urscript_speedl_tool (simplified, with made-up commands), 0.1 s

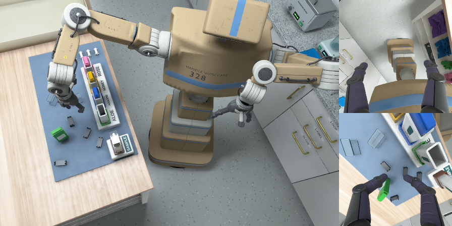R -326 1094 477, 1 100 1, 95 -1 -32, 36, tips 0 -26 146, 0 26 147. L 349 959 403, 0 100 0, -100 0 9, 126, tips 0 75 146, 0 -74 147. Base. Camera 1269, 9 91 40, 100 -10 0

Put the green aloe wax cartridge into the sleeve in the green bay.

right: speedl(in_tool([-0.196, -0.051, 0.033, 0.04, -0.01, 1.06]), a=5)
right: rq_move(182)
right: set_thumb([0.000, 0.000, 0.000])
right: set_index([0.000, 0.000, 0.000])
left: speedl(in_tool([0.000, 0.000, 0.000, 0.00, 0.00, 0.00]), a=5)
left: rq_move(0)
left: set_thumb([0.000, 0.000, 0.000])
left: set_index([0.000, 0.000, 0.000])
set_base([0.000, 0.000, 0.00])
